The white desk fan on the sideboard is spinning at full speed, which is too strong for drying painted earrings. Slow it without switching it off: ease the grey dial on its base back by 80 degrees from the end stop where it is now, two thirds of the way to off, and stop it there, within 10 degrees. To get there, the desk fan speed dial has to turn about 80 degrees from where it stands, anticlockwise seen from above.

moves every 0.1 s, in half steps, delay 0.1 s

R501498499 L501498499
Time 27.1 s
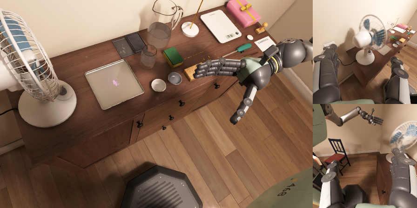C565 R555596301415518451450501587126t500425645i523574647m500574647r477574647e672602288 L403594258520539590598501478126t500576645i523426647m500426647r477426647e444581146

hold
hold
R504500499
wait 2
L504498499
hold
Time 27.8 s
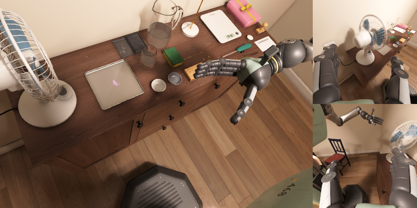C565 R555596301415518451450501587126t500425645i523574647m500574647r477574647e672602288 L403594258520539590598501478126t500576645i523426647m500426647r477426647e445581146

hold
hold
hold
hold
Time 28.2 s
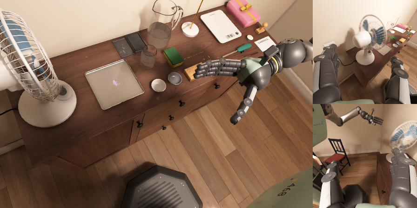C565 R555596301415518451450501587126t500425645i523574647m500574647r477574647e672602288 L403594258520539590598501478126t500576645i523426647m500426647r477426647e445581146

hold
hold
hold
hold
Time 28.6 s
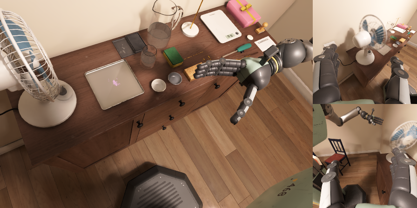C565 R555596301415518451450501587126t500425645i523574647m500574647r477574647e672602288 L403594258520539590598501478126t500576645i523426647m500426647r477426647e445581146

hold
hold
hold
hold
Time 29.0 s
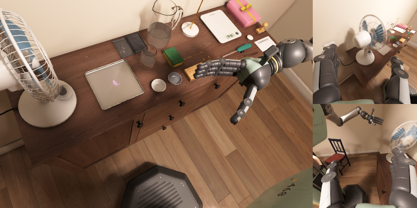C565 R555596301415518451450501587126t500425645i523574647m500574647r477574647e672602288 L403594258520539590598501478126t500576645i523426647m500426647r477426647e445581146

hold
hold
hold
hold
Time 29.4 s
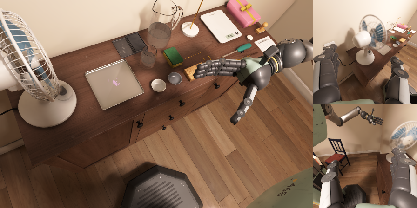C565 R555596301415518451450501587126t500425645i523574647m500574647r477574647e672602288 L403594258520539590598501478126t500576645i523426647m500426647r477426647e445581146

hold
hold
hold
hold
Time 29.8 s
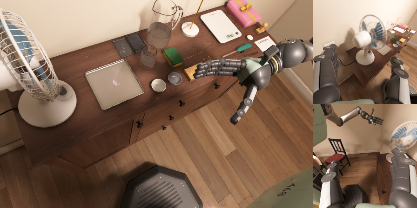C565 R555596301415518451450501587126t500425645i523574647m500574647r477574647e672602288 L403594258520539590598501478126t500576645i523426647m500426647r477426647e445581146

hold
hold
hold
hold
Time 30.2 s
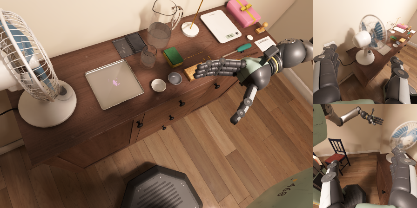C565 R555596301415518451450501587126t500425645i523574647m500574647r477574647e672602288 L403594258520539590598501478126t500576645i523426647m500426647r477426647e445581146

hold
hold
hold
hold
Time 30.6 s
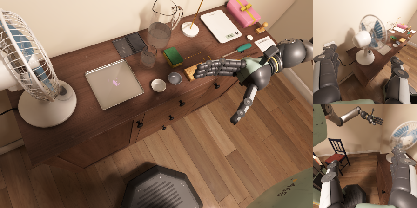C565 R555596301415518451450501587126t500425645i523574647m500574647r477574647e672602288 L403594258520539590598501478126t500576645i523426647m500426647r477426647e445581146

hold
hold
hold
hold
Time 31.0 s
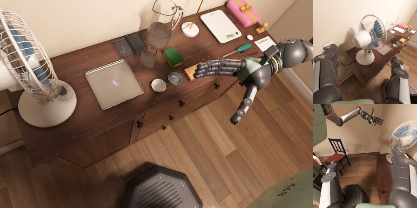C565 R555596301415518451450501587126t500425645i523574647m500574647r477574647e672602288 L403594258520539590598501478126t500576645i523426647m500426647r477426647e445581146

hold
hold
hold
hold
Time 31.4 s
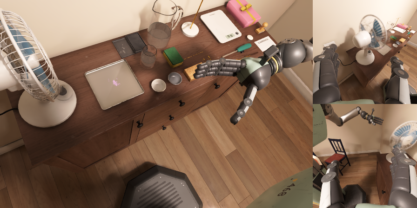C565 R555596301415518451450501587126t500425645i523574647m500574647r477574647e672602288 L403594258520539590598501478126t500576645i523426647m500426647r477426647e445581146

hold
hold
hold
hold
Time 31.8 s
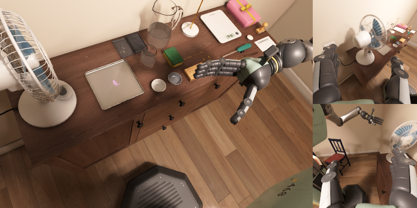C565 R555596301415518451450501587126t500425645i523574647m500574647r477574647e672602288 L403594258520539590598501478126t500576645i523426647m500426647r477426647e445581146

hold
hold
hold
hold
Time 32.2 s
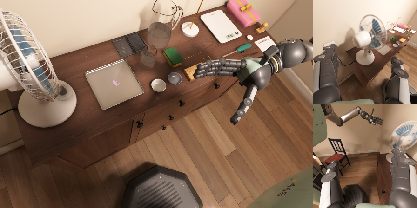C565 R555596301415518451450501587126t500425645i523574647m500574647r477574647e672602288 L403594258520539590598501478126t500576645i523426647m500426647r477426647e445581146

hold
hold
hold
hold
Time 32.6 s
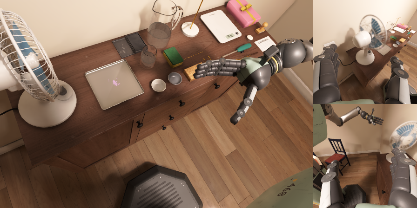C565 R555596301415518451450501587126t500425645i523574647m500574647r477574647e672602288 L403594258520539590598501478126t500576645i523426647m500426647r477426647e445581146

hold
hold
hold
hold
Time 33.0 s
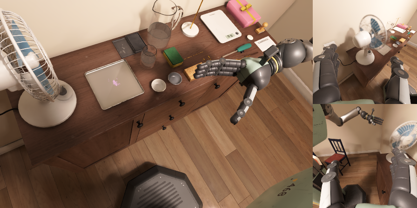C565 R555596301415518451450501587126t500425645i523574647m500574647r477574647e672602288 L403594258520539590598501478126t500576645i523426647m500426647r477426647e445581146

hold
hold
hold
hold
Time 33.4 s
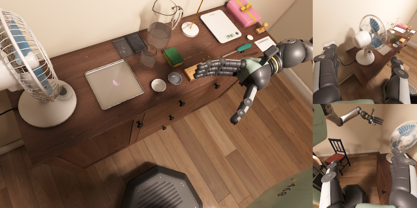C565 R555596301415518451450501587126t500425645i523574647m500574647r477574647e672602288 L403594258520539590598501478126t500576645i523426647m500426647r477426647e445581146

hold
hold
hold
hold
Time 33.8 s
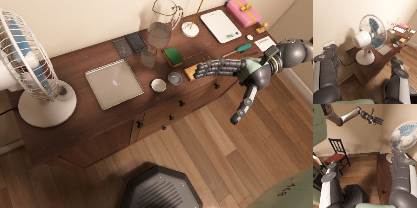C565 R555596301415518451450501587126t500425645i523574647m500574647r477574647e672602288 L403594258520539590598501478126t500576645i523426647m500426647r477426647e445581146

hold
hold
hold
hold
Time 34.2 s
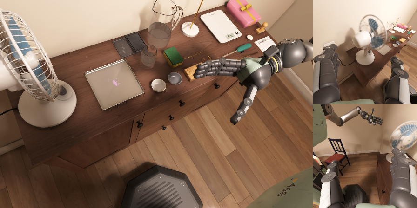C565 R555596301415518451450501587126t500425645i523574647m500574647r477574647e672602288 L403594258520539590598501478126t500576645i523426647m500426647r477426647e445581146

hold
hold
hold
hold
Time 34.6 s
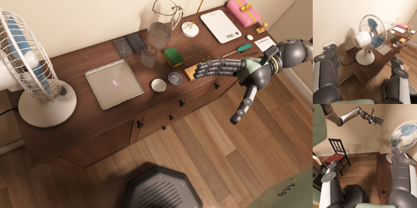C565 R555596301415518451450501587126t500425645i523574647m500574647r477574647e672602288 L403594258520539590598501478126t500576645i523426647m500426647r477426647e445581146

hold
hold
hold
hold
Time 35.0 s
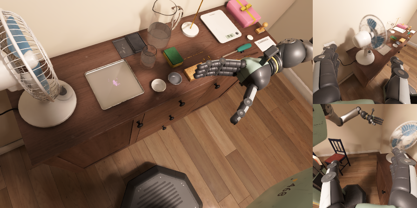C565 R555596301415518451450501587126t500425645i523574647m500574647r477574647e672602288 L403594258520539590598501478126t500576645i523426647m500426647r477426647e445581146

hold
hold
hold
hold
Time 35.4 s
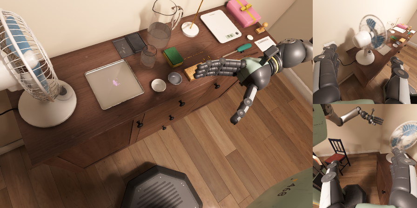C565 R555596301415518451450501587126t500425645i523574647m500574647r477574647e672602288 L403594258520539590598501478126t500576645i523426647m500426647r477426647e445581146

hold
hold
hold
hold
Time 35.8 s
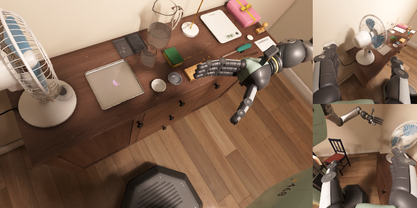C565 R555596301415518451450501587126t500425645i523574647m500574647r477574647e672602288 L403594258520539590598501478126t500576645i523426647m500426647r477426647e445581146

hold
hold
hold
hold
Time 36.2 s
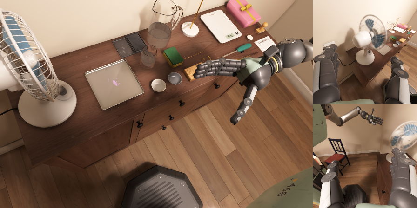C565 R555596301415518451450501587126t500425645i523574647m500574647r477574647e672602288 L403594258520539590598501478126t500576645i523426647m500426647r477426647e445581146

hold
Ri500506498r500506498
Ri500516492r500516492
Ri500516491r500516491
